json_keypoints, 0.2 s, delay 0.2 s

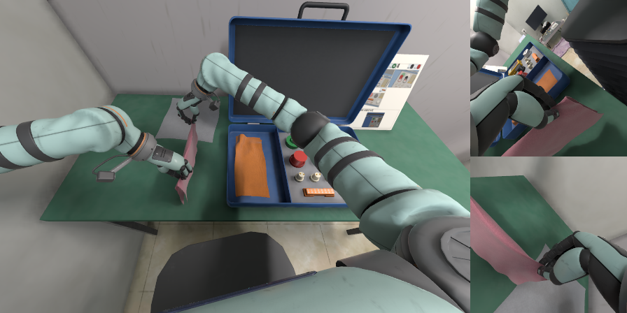R 569 45 919, 0 0 -100, 20 98 0, 0, tips 13 34 103, 18 45 105, 4 47 103. L 362 87 920, 0 1 -100, 21 98 1, 0, tips 13 -35 102, 17 -46 104, 4 -45 104. Base. Head -12 49. Camera 150 -14 1324, 52 -13 -85, -20 -98 3
{"right": {"points": [568.6, 44.7, 1039.4, 566.6, 35.1, 919.4, 570.7, 54.7, 919.4], "thumb": [13.0, 34.0, 103.2], "index": [17.6, 45.2, 105.0], "middle": [4.0, 47.3, 103.3]}, "left": {"points": [362.1, 85.9, 1039.7, 364.3, 96.4, 919.7, 360.2, 76.8, 919.6], "thumb": [13.2, -34.9, 102.3], "index": [17.3, -46.4, 104.1], "middle": [4.1, -45.3, 103.7]}, "base": [0.0, 0.0, 0.000], "head": [-0.202, 0.851]}

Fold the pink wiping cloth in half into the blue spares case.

{"right": {"points": [571.1, -8.6, 1038.1, 569.6, -18.5, 918.1, 573.7, 1.1, 918.1], "thumb": [13.9, 46.6, 98.1], "index": [16.8, 35.2, 100.9], "middle": [4.1, 45.8, 102.6]}, "left": {"points": [365.5, 34.0, 1038.2, 367.6, 43.5, 918.2, 363.5, 23.9, 918.2], "thumb": [14.5, -44.0, 98.3], "index": [17.3, -39.8, 101.7], "middle": [3.8, -43.3, 102.7]}, "base": [-0.1, -0.2, 0.000]}
